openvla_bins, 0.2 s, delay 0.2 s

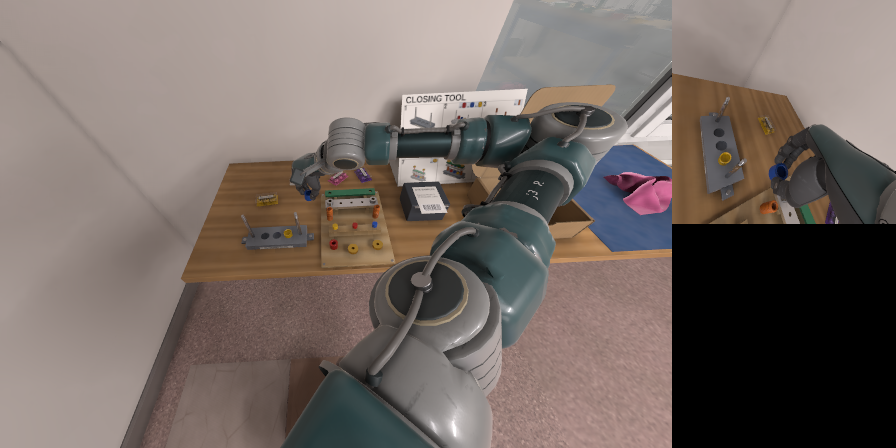R -74 -85 596, -4 57 82, -71 -60 38, 17, tips 15 29 124, 24 60 125, 6 62 125, -10 42 57, -22 41 51. Base. Head -54 50. Camera 570, -2 -63 -77

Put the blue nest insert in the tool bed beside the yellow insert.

100 148 137 133 132 139 5 128 128 128 128 128 128 128 128 128 128 128 128 128 128 128 128 128 128 128 128
